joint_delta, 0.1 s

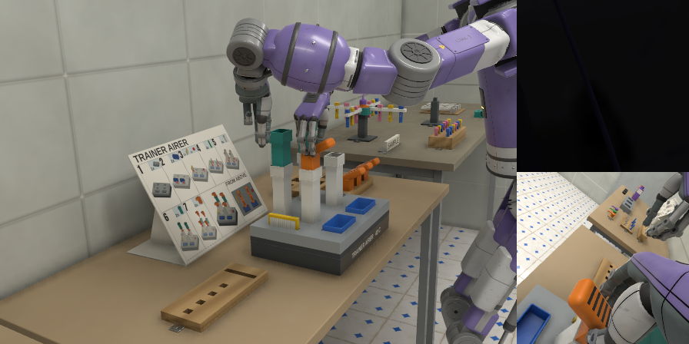R joints 82 4 -72 86 59 -66 6, 445 186 269, 2 0 -100, 34 94 0, 32, tips 15 23 124, 23 71 125, 6 71 125, -10 42 56. L joints 84 48 -40 53 95 -100 -78, 531 366 332, 0 0 -100, -19 98 0, 20, tips 15 -29 124, 23 -64 126, 6 -64 125, -10 -40 66. Torso joints 499. Base. Camera 299 1413 563, 22 -94 -27, -98 -22 -4

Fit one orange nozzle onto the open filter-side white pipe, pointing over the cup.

R500500500500500500500485t501514497i499492499m500493498r500500500 L500500500500500500500501t500500500m500499501r500500500 B500500500
